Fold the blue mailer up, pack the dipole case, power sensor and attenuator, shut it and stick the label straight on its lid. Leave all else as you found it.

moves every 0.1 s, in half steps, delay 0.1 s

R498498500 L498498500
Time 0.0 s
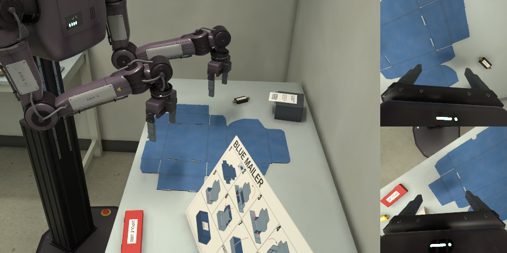C533 R477680518500600500548500588110e392647497 L527686600500600500548500588110e438648597

B497503505
B491511518
B482522535
B474531550
B469536560
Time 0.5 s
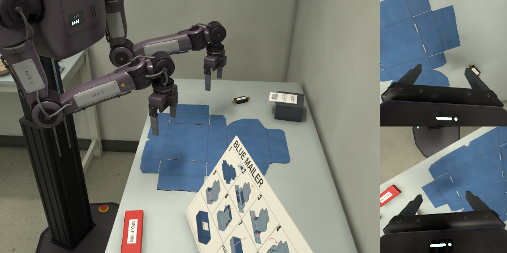C533 R478680536500600501539499592110e395647509 L520685623500600501539499592110e431648613

B466539564
B467538562
R498500491 L498496491 B471533555
B478525543
B487515527
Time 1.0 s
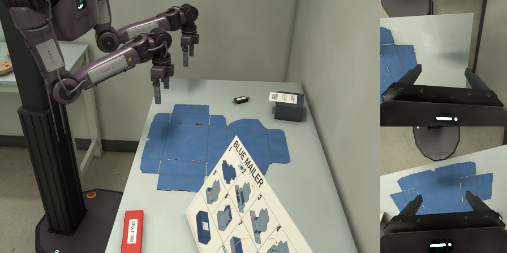C533 R472679583500600499518501598110e398647535 L494686676500600499518501598110e411648645

B495505511
R503502492
hold
hold
hold
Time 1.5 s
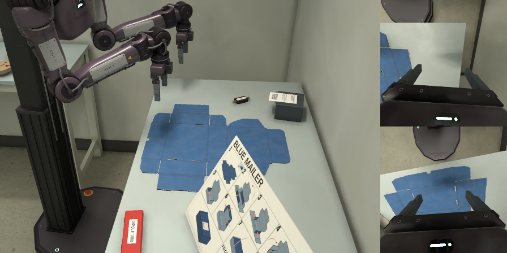C533 R472680584500600500517500599110e398647537 L492686678500600500517500599110e409648647

hold
hold
hold
hold
hold
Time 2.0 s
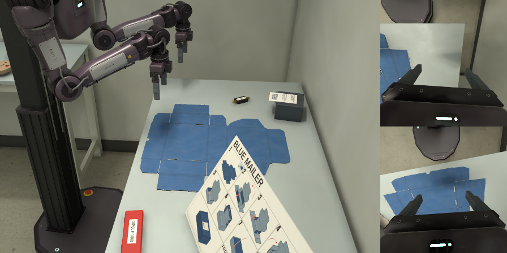C533 R472680585500600500516500599110e398647537 L492686679500600500516500599110e409648647

E497499
E479493
E449482
E416470
E394462
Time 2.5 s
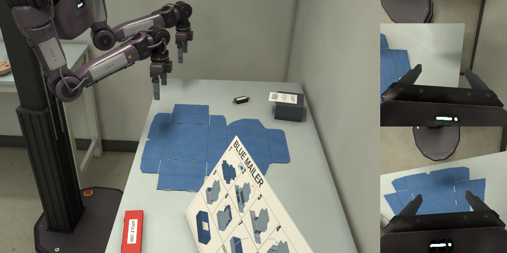C533 R471680585500600500516500599110e398647537 L492686679500600500516500599110e409648647

E390461
E404466
E435477
hold
hold
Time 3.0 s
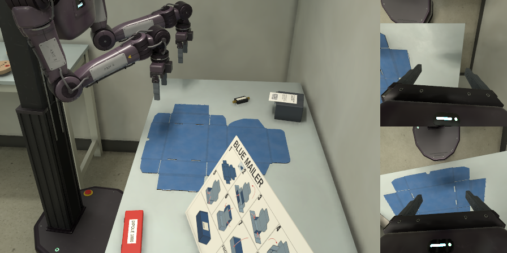C533 R472680585500600500517500599110e398647537 L492686679500600500517500599110e409648647

hold
hold
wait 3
R499498498499498498500
R506496500498494494500
R520492502498486488500
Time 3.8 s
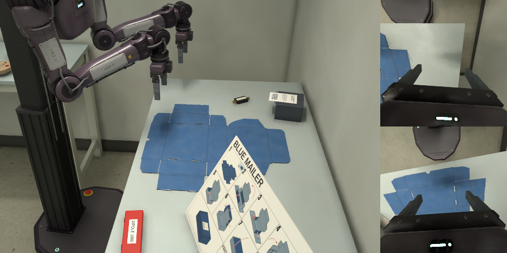C533 R472679585502600499514500599110e398647537 L492686679500600500517500599110e409648647

R533490504497476482500
R544484507493468477500
R554480511489458472500
R561476514487450466500
R564472518484442463500
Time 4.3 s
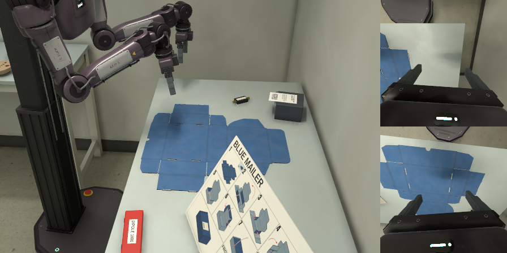C533 R486675588526596496481509598110e407645530 L492686679500600500517500599110e409648647

R563470522479432460500
R563470527475426460500
R558474526469422461500
R551480524464416465500
R543490516459414469500e557452447
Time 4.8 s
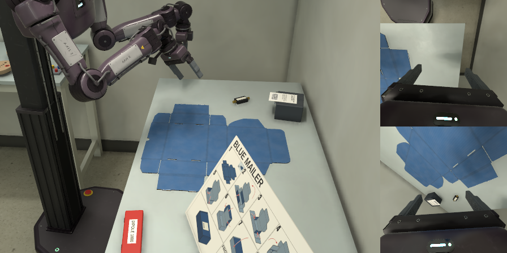C533 R503668595560580504432548555110e425636516 L492686679500600500517500599110e409648647

R533502504454412473500e554446443
R526514488449412478500e552436440
R518524465447414485500e549426441
R513534440443418493500e542420441
R508540412441424499500e535416443
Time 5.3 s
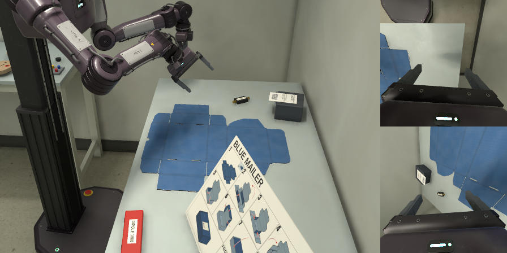C533 R511674589563575519434565463110e438617500 L492686679500600500517500599110e409648647

R503540388443430505500e524414444
R498534366445438513500e517412447
R492524347449446518500e510412453
R487512337453454523500e503414457
R479500333458462528500e494424462
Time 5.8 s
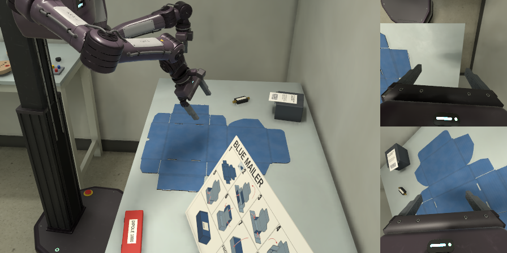C533 R510682551544590508468524408110e442593485 L492686679500600500517500599110e409648646

R472488335463470530500e489428466
R464480344470476530500e486430469
R458472358478482530500e484440476
R454468374484488528500e480448477
R456466392487492525500e483456484
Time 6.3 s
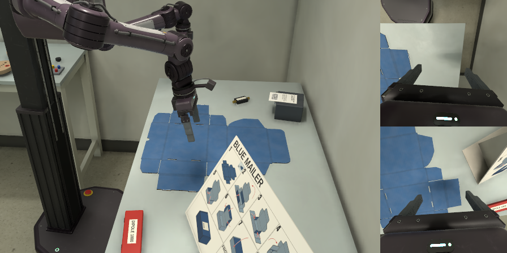C533 R500676509517598491487493401110e436575475 L492686679500600500516500599110e409648646

R456466411491496524500e483464486
R459470429494498521500e489470493
R466476446497498516500e489480493
R475480462497498511500e492482496
R482486476498500507500
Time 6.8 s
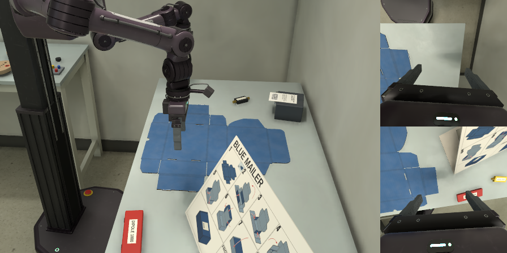C533 R490669491500599487492487401110e431567471 L492686678500600500517500599110e409648647

R489492491
hold
hold
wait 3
R497498503
hold
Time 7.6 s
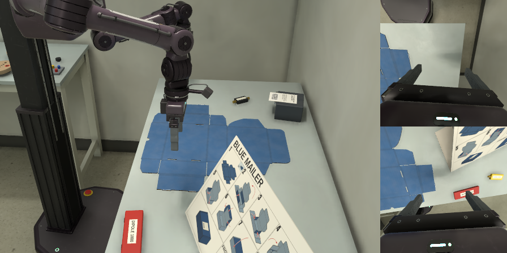C533 R489668489499599486492486401110e430566471 L492686678500600500517500599110e409649647

hold
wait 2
L500498500500502500500
L506498498501504497500
L511500496503508497500
L515500493505512496500
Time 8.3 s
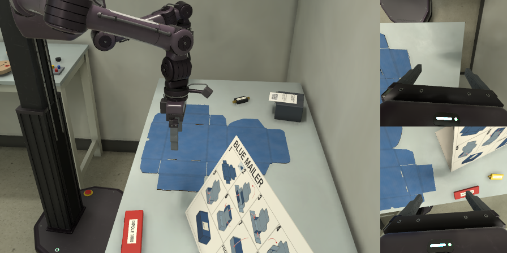C533 R489668490499599486492486401110e430566471 L493686678501600501520499598110e409649647

L520498490507516496500e506496500
L526498488508518493500e508496498
L532498482510522491500e509498501
L537496476509526489500e511500503
L541494470509528489500e513500502
